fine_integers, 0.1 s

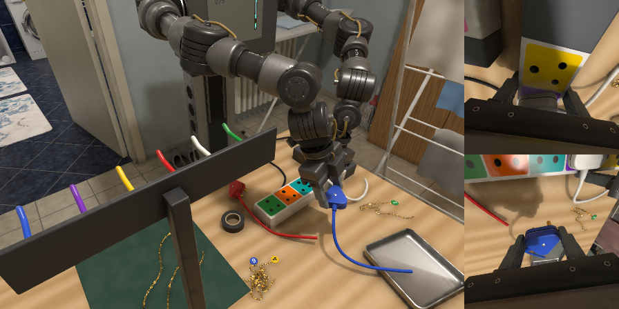R 737 -104 114, 25 27 -93, -29 93 20, 57. L 620 -4 24, 3 -26 -97, 99 11 0, 68. Camera 1051 -551 618, -69 39 -61, 51 86 -2
73705,-10424,11424,-3855,28067,3500,5684,62027,-421,2431,19608,21862,-2585,6786

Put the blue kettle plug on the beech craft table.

73637,-10333,6730,-2491,28116,3669,4784,61965,-363,2597,19593,21875,-2564,5885
